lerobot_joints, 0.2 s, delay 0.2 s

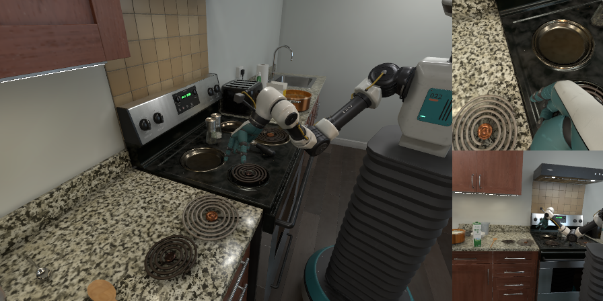R joints 38 24 95 2 -110 110, 555 -434 1089, 59 22 -78, -22 -88 -42, 72, tips 15 -12 123, 15 105 124, 6 43 75, -10 40 66, -21 39 60. Torso joints 406. Base. Camera 1040 18 1494, -61 -62 -49, -71 71 -1
{"j1.pos": 38.2, "j2.pos": 24.0, "j3.pos": 94.9, "j4.pos": 2.3, "j5.pos": -110.0, "j6.pos": 110.5, "grip.pos": 74, "thumb_x.pos": 14.9, "thumb_y.pos": -12.2, "thumb_z.pos": 123.0, "index_x.pos": 15.4, "index_y.pos": 105.4, "index_z.pos": 123.8, "middle_x.pos": 6.2, "middle_y.pos": 43.2, "middle_z.pos": 74.7, "ring_x.pos": -9.5, "ring_y.pos": 40.3, "ring_z.pos": 66.0, "little_x.pos": -21.2, "little_y.pos": 38.7, "little_z.pos": 59.5, "t1.pos": 406.4, "forward.pos": 0.0, "left.pos": 0.0, "turn_left.pos": 0.0}

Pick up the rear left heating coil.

{"j1.pos": 36.1, "j2.pos": 20.1, "j3.pos": 88.6, "j4.pos": -3.5, "j5.pos": -94.3, "j6.pos": 95.8, "grip.pos": 49, "thumb_x.pos": 14.8, "thumb_y.pos": 3.7, "thumb_z.pos": 124.7, "index_x.pos": 14.4, "index_y.pos": 85.0, "index_z.pos": 125.7, "middle_x.pos": 6.3, "middle_y.pos": 43.2, "middle_z.pos": 74.6, "ring_x.pos": -9.5, "ring_y.pos": 39.7, "ring_z.pos": 66.2, "little_x.pos": -21.1, "little_y.pos": 38.7, "little_z.pos": 59.5, "t1.pos": 406.3, "forward.pos": 0.0, "left.pos": 0.0, "turn_left.pos": 0.0}
